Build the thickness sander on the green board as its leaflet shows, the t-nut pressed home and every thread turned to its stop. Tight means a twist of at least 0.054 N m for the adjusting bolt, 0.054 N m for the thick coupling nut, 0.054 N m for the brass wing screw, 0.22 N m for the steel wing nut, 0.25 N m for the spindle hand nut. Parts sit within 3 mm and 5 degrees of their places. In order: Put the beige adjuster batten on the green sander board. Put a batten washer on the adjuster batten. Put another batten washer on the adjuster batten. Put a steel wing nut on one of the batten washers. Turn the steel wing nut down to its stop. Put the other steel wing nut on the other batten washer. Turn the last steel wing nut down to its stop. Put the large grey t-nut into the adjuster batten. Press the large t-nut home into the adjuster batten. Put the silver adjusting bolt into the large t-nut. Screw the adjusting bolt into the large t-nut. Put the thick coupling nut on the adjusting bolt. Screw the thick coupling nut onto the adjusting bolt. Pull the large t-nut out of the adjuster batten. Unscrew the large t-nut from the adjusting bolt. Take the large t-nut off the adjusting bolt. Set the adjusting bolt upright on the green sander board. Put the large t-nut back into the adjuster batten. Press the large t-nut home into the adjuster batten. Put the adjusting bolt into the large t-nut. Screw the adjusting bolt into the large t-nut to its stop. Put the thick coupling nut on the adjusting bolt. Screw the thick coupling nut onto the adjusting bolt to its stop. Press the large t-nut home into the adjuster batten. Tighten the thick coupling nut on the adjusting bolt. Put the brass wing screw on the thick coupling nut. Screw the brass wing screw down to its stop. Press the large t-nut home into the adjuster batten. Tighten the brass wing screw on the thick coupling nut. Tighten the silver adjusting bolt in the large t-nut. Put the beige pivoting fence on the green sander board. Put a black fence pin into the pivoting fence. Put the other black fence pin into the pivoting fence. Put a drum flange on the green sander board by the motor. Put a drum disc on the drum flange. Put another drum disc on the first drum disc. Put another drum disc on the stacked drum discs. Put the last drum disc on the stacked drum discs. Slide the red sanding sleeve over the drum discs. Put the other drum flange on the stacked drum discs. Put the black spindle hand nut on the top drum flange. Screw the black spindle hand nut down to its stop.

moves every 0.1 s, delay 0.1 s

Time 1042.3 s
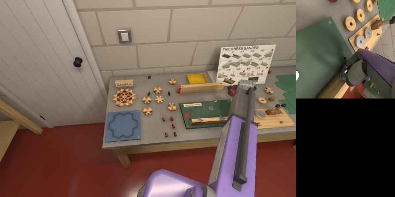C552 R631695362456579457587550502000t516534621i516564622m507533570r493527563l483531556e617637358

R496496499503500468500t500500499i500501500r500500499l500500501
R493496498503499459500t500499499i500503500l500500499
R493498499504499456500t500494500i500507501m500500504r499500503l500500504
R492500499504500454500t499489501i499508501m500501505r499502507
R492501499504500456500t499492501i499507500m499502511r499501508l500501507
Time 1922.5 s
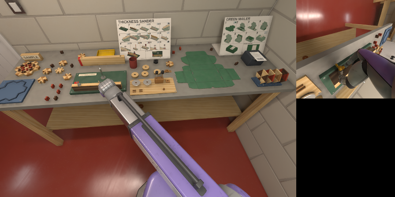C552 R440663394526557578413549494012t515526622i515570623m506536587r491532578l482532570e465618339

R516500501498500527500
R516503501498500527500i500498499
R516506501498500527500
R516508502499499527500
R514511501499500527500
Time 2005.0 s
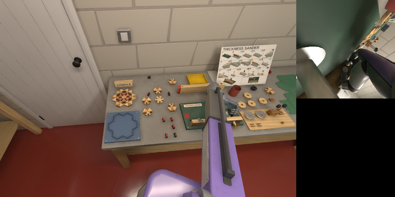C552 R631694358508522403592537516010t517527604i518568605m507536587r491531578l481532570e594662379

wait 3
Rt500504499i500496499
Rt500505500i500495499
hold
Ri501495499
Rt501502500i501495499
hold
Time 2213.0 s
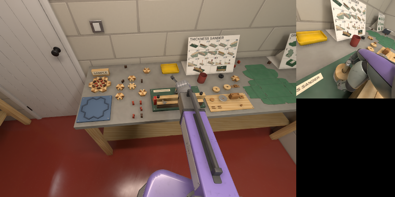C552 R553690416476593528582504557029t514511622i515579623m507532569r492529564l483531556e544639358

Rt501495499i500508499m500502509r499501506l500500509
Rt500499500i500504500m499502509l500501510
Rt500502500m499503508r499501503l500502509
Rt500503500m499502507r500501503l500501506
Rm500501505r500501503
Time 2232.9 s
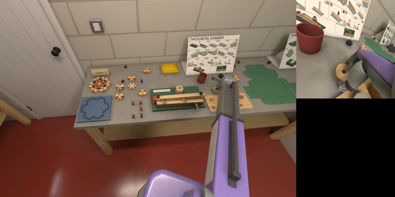C552 R629701428489599509565500576029t515511622i515576623m506536587r491531579l482532570e608647377

Rt500512498i501488499m500498496r500499496l501499497
Rt501517497i502480497l501499496
Rm500498496r500499496l502499496
Rt501517497i502478497m500498496r500499496l502499496
Rm500498496r500499496l501499496
Rm500499496r500499496l501499496
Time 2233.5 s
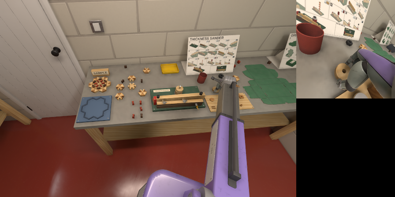C552 R629701428489599509565500576025t515514622i515575623m507534582r491530575l483531565e608647377

Ri503480497m500499496r500499496l501499496
Rm500499496r500499496
R500499499t501518496m500499496r500499496l500500498
R500496499m500499496r500499496
R500492499
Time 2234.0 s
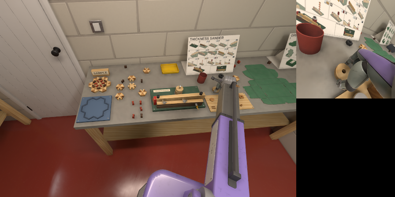C552 R629701428489599509565500576024t515514622i516575623m507532575r491528569l484530559e608647377

R500485499m500500497r500500496l500501499
R498480499
R488476497
R476474495m500501498r500500497
R463475493
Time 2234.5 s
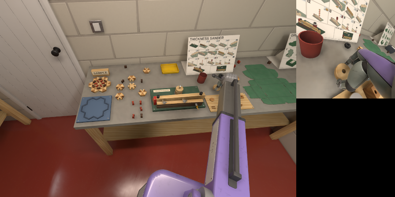C552 R627694427489599509565500576024t515514622i516575623m507532571r492528566l483531557e607641377

R454476492
R448479492
R447480491
R447481491
R448481491
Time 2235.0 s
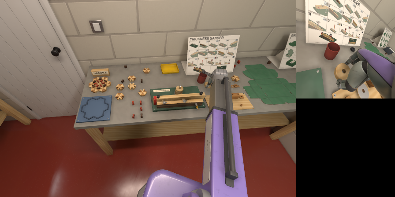C552 R604683424490599509565500576025t515514622i516575623m507532569r492528565l483531557e587631372

R447482491
R447482491
R447483491
R447483491
R447484491
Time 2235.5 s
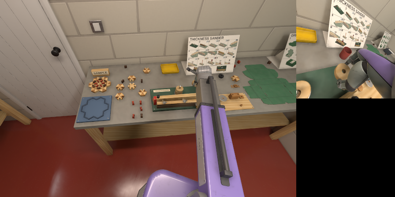C552 R578674420490599509565500576025t515514622i516575623m507532569r492528565l483531557e564624367

R449487491
R456495492
R466501493
R481502496
hold
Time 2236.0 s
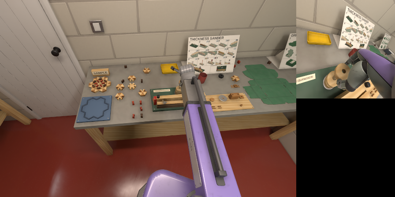C552 R554670417490599509565500576025t515514622i516575623m507532569r492528565l483531557e544620363

R500499499
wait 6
R501499499
hold
hold
R503500499500500502500
R503501498499500503500
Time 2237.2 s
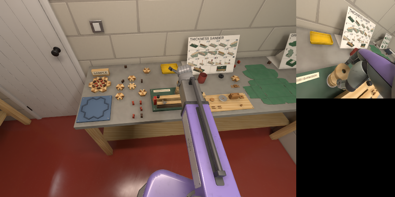C552 R552671416489599509565500576025t515514622i516575623m507532569r492528565l483531557e543621363

R503502498
R502502499
R501503499
R501503499
R501503499
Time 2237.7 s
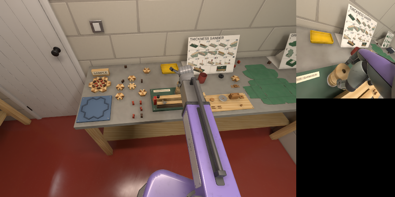C552 R553672416487599508565503576025t515514622i516575623m507532569r492528565l483531557e544621363

R501503499
hold
hold
hold
R501510499
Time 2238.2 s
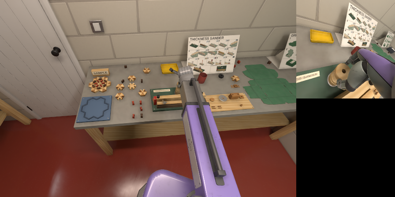C552 R553674416487599508565503576025t515514622i516575623m507532569r492528565l483531557e544623363

R501519499
R501518499
R501509499t502518497r500501498
R501503499
R501502499
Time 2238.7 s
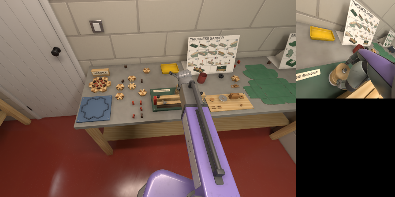C552 R553680416487599508565502576025t516514622i516575623m507532569r492528565l483531557e544628363

hold
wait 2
Rt501509499i501490499r500500499l501500500
Rt499500500i500499500r500500501l501500500
Rt500499500i500501500r499500500l500500501
Rr500500499l499500500
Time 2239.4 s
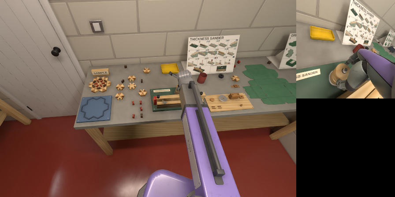C552 R553681416487599508565503576027t516512623i516576623m507532569r492529565l483531556e544628363

Rt500499500i500501500r500500499
Ri500501500
Rt500495500i500505500m500500501r500500501l501500501
Rt500493499i500510499m500501508r500501505l500500502
Rt500495499i500508499m500502509r500501506l500501507
Rt499500500m500502509l500501511
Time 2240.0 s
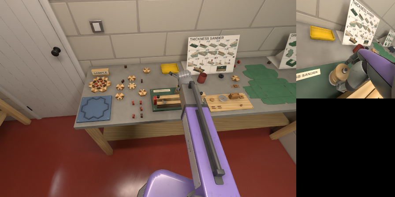C552 R553681416487599508565503576035t516507622i516582623m507532572r492529566l483531557e544628363

Rt499503500m500503508r499502508l500501510
Rm500502507l500501507
Rt500502500i499500500m500502506r499501503
Rr500500502l500501502
Rr500500501l500501502
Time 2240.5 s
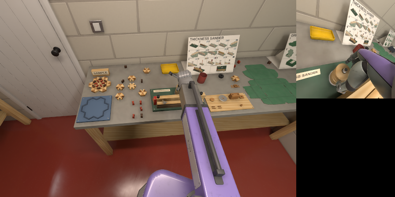C552 R553681416487599508565503576038t515508622i515587622m507536585r491531577l482532569e544628363

hold
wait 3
R500494499t500499500i500501500
R500489499500500501500t500495500i500505500
R500483499
R502480500
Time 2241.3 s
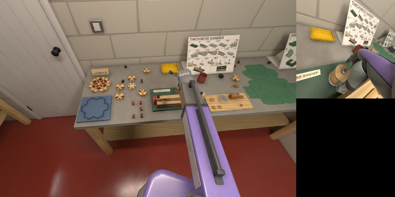C552 R553678416486599508565503576042t515506622i515590622m507537586r491531578l482533570e544627363

R510475505
R520473512501500500500
R532475521
R541481527501500501500
R547488531502500501500
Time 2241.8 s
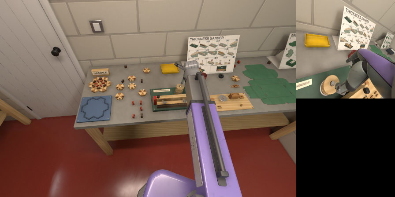C552 R562667422486599508565503576045t515504622i515592622m507537586r491531578l482533570e550618368

R548494532
R548499532502500500500
R548503532502500500500
R547509531502500500500
R546514530503500501500
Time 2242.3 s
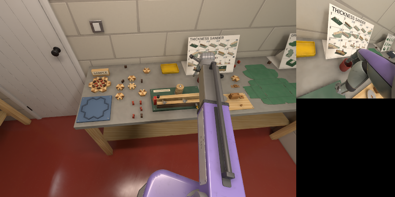C552 R585666439485598510564502577045t515504622i515592622m507537586r491531578l482533570e571616384

R544521529
R540527526
R529531519502501500500
R519531512
R509520505
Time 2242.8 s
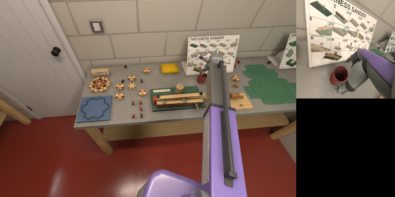C552 R604678452483598513564501576045t515504622i515592622m507537586r491531578l482533570e589626397

hold
hold
hold
hold
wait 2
R500503499
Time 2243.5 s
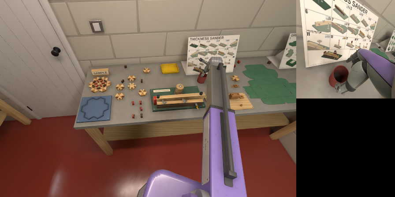C552 R606682453484598514565500576045t515504622i515592622m507537586r491531578l482533570e591631398

R500507498
R500511498
R500511498500499499500
R500509499
R500506499500500500500
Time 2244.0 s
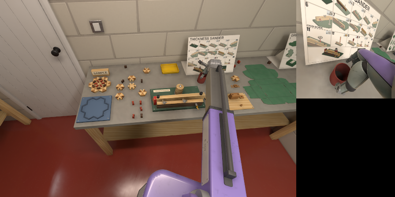C552 R605687453484598513564500577045t515504622i515592622m507537586r491531578l482533570e591635398

R500503499
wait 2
R501499499t500503500i500498501
Rt500506500i500495501
hold
Rt500503500i500495501
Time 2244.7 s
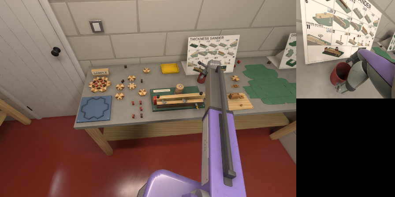C552 R605688453484598513564500576042t515506622i515589622m507537586r491531578l482533570e591637398

Ri500495501
Ri500494501
Rt500501500i500495500
Rt500502500i500502500
Ri501500500
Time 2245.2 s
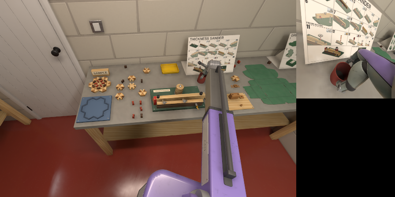C552 R605688453484598513564500576035t515509622i515582623m507537586r491531578l482533570e591637398

Rt501507499i501493500m500499498r500499497l501499498
Rt501512498i501486500m500498496r500499496l502499496
Rt501514498i500486500m500498496r500499496
Rt501517498i501484499m500498496r500499496l502499496
Rm500498496r500499496l501499496
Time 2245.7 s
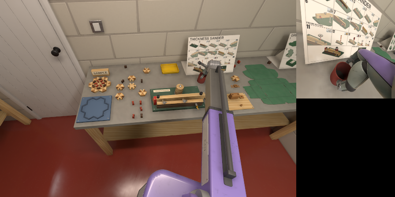C552 R605688453484598513564500576031t515511622i515581623m507535583r491530575l483532567e591637398

Rm500499496r500499496l501499496
Rm500499496r500499496l501500496
Rm500499496r500499496l501500496
Rm500499496r500499496
R500497499m500499496r500499496l500500498
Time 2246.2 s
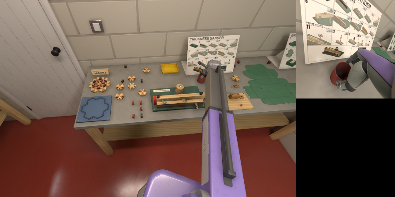C552 R605688453484598513564500576029t515512622i516580623m507533577r492529570l484531560e591637398

R500494499m500499496r500500496l500500498
R500488499
R500482499m500500497r500500497
R496477495
R487474489
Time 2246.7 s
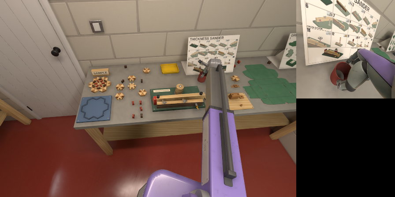C552 R605684453484598513564500576029t515512622i516580623m507532572r492528566l483530557e591633398

R476473482
R466473475
R460476471
R459477469
R458478469
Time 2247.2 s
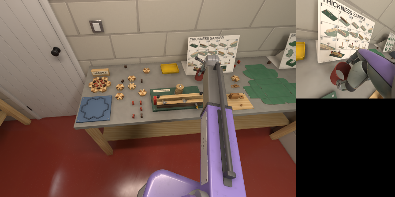C552 R593672444484598514565500576029t515512622i516580623m507532571r492528565l483530557e579623389

R458479469
R458479469
R457480468
R457481468
R457482468
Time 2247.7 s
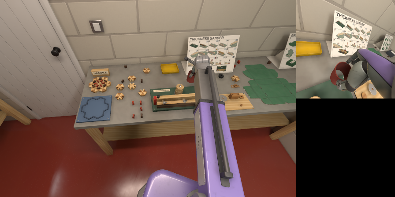C552 R571662429484598514565499576029t515512622i516580623m507532571r492528565l483530557e561614373

R461487471
R467495476
R478501483
R490502491
hold
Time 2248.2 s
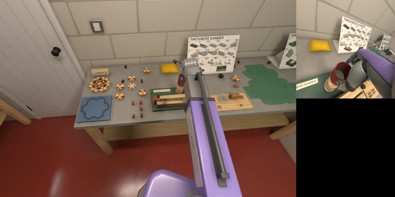C552 R553657416484598514565500576029t515512622i516580623m507532571r492528565l483530557e546610360

hold
hold
hold
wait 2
R500501499499500501500
R500504499499500502500
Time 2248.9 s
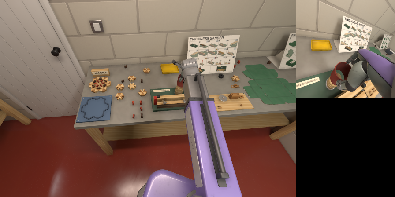C552 R553658416484598513564500576029t515512622i516580623m507532571r492528565l483530557e545611360

R500506499
R501507499
R501506499
R501506499
R500505498
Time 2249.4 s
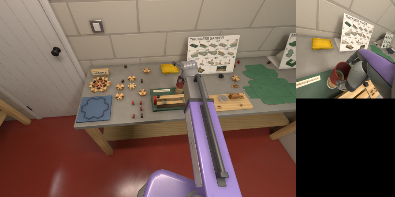C552 R553661416482598512564502576029t515512622i516580623m507532571r492528565l483530557e546613361

R500504498
R501503499
R501503499
R501503499
R501503499
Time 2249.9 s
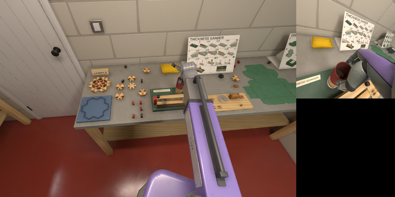C552 R552664416482598512564502576029t515512622i516580623m507532571r492528565l483530557e546615361

hold
hold
hold
R500505499
R500511499
R501514499
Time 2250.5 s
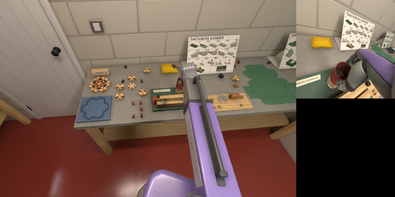C552 R552665416482598512564502576029t515512622i516580623m507532571r492528565l483530557e546617361

R501514498
R501514498
R500514499
R501514499
R501514499
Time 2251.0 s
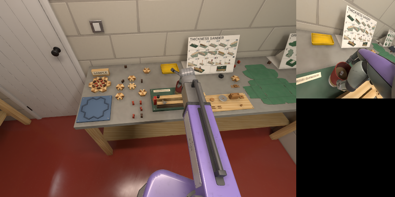C552 R552673416482598512564502576029t515512622i516580623m507532571r492528565l483530557e546623361

R501514499
R500513499
R500509499
R501506499
R501503499
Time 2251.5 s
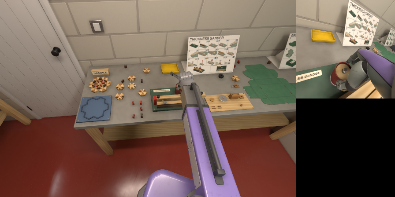C552 R552680416483598512564502577029t515512622i516580623m507532571r492528565l483530557e545629361

R501502499
hold
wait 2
Rt500508499i500492500
Rt501500500i501500500r500500501
Rt500499500i500501500r500500501
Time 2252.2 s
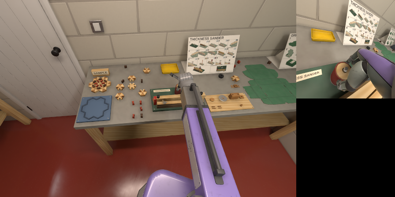C552 R552682416482598512564502576029t515512622i515581623m507532571r492528565l483530557e546630361

Rt500499500r500500499
Rt500499500i499500500r500500499
Rt500499500i500501500
Rt500495500i500504500m500500501r500500501
Rt500494499i500507499m500501508r500500503l500500506
Rt500496499m500502509r499503507l500499507
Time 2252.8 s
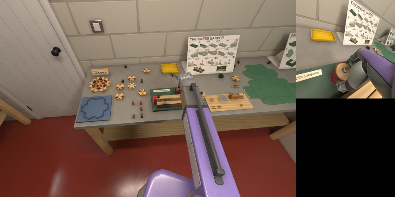C552 R552681416482598512564502576035t515508622i515584623m507532571r492528566l483530557e546630361

Rt500499500m499504510r499502506l499501509
Rm499503509r500501505
Rr500501504l500501504
Rm500501504r500501503
Rl500501502
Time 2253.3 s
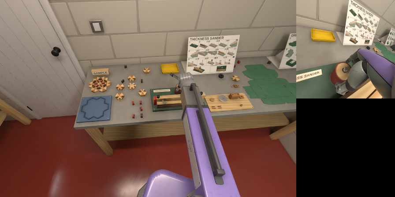C552 R552681416482598512564502576043t515504622i515590622m506535585r492530575l482531567e546630361

Rr500501502l500501502
Rl500501502
Rl500501502
Rl500501502
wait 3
R501494498t500498500i500502500
R501488498
R501482499t500499500
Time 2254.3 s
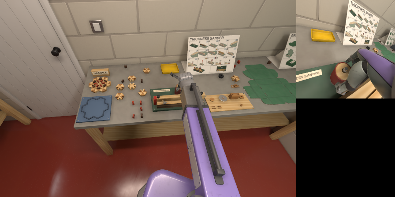C552 R552680416482598512564502576044t515504622i515591622m506536586r492532579l482532570e546630361

R503479499
R512475498499500499500
R524474496498500498500
R537477495497500496500
R548483493496500495500
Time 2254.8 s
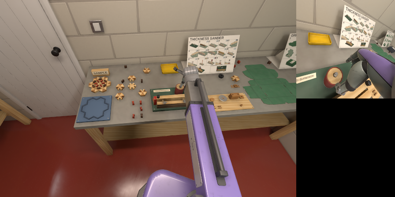C552 R559669415484598511565502576045t515503622i515592622m506536586r492532579l482532570e549621361

R554489492496500494500
R555494492496500494500
R556499492496500494500
R555502493496500494500
R555506492496500494500
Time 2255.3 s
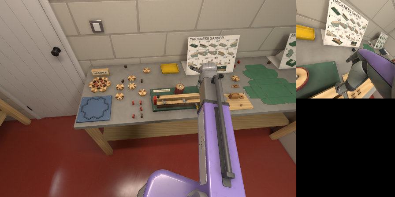C552 R585666411494600503564502577045t515503622i515592622m506536586r492532579l482532570e567616361

R554509492496500494500
R553514492496500494500
R552517493496500494500
R551521493496500494500
R549525493496500494500
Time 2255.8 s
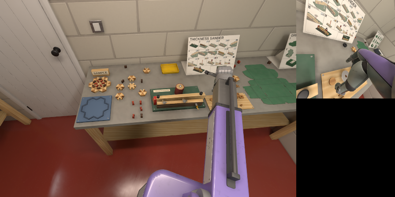C552 R613673407503600496564501577045t515503622i515592622m506536586r492532579l482532570e586620362

R544530493497500495500
R539535494497500495500
R529536496
R519532497
R508519498500500499500
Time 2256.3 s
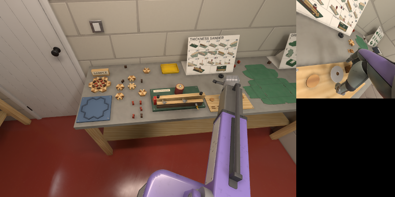C552 R632689405510599491564501577046t515503622i515592622m506536586r492532579l482532570e601634363

R503507498
hold
hold
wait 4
R499499499
hold
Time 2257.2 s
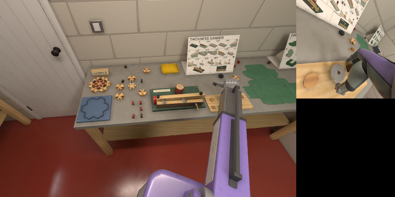C552 R633693405511599491564500577046t515503622i515592622m506536586r492532579l482532570e602639363

hold
hold
R500503500
R500508499
R500511499
R500511499
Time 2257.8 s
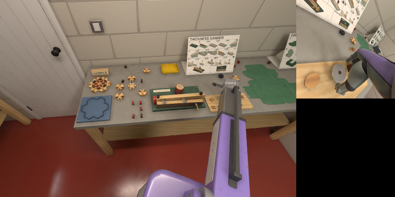C552 R633695405511599491564500577046t515503622i515592622m506536586r492532579l482532570e602640363

R500509500
R500508499500501500500
hold
R500501499
hold
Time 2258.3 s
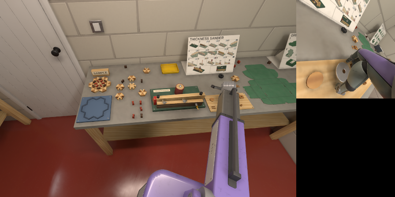C552 R633699405510599491565500576046t515503622i515592622m506536586r492532579l482532570e602644363

hold
Rt500503500i500497501
Rt500505500i500495501
hold
Ri500495501
Ri500495501
Rt500501500i499494501
